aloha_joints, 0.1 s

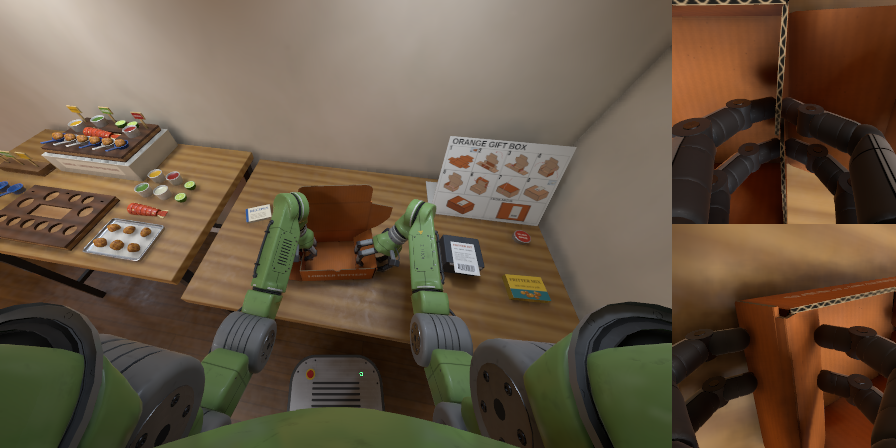R joints 5 -18 64 53 157 141 39, 440 -105 897, -16 51 -85, 6 86 51, 43, tips 18 -30 131, 18 29 134, -18 32 131, -18 -28 130. L joints -12 -18 66 59 129 135 52, 471 114 903, 1 0 -100, 0 100 0, 0, tips 18 2 142, 18 -11 142, -18 -7 142, -18 7 143. Torso joints 761. Base. Head 0 54. Camera 103 -1 1598, 58 0 -81, 0 -100 0
[-0.210, -0.319, 1.147, 1.038, 2.259, 2.364, 0.901, 0.00, 0.018, 0.002, 0.142, 0.018, -0.011, 0.142, -0.018, -0.007, 0.142, -0.018, 0.007, 0.143, 0.086, -0.314, 1.122, 0.921, 2.732, 2.468, 0.683, 0.34, 0.018, -0.030, 0.131, 0.018, 0.029, 0.134, -0.018, 0.032, 0.131, -0.018, -0.028, 0.130, 0.761, 0.000, 0.000, 0.000, -0.001, 0.950]

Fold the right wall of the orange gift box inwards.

[-0.210, -0.313, 1.134, 1.032, 2.265, 2.355, 0.907, 0.00, 0.018, -0.011, 0.133, 0.018, 0.003, 0.136, -0.018, 0.002, 0.139, -0.018, -0.003, 0.139, 0.088, -0.300, 1.127, 0.889, 2.708, 2.493, 0.668, 0.32, 0.018, -0.028, 0.130, 0.018, 0.028, 0.134, -0.018, 0.023, 0.129, -0.018, -0.025, 0.129, 0.761, 0.000, 0.000, 0.000, -0.001, 0.950]
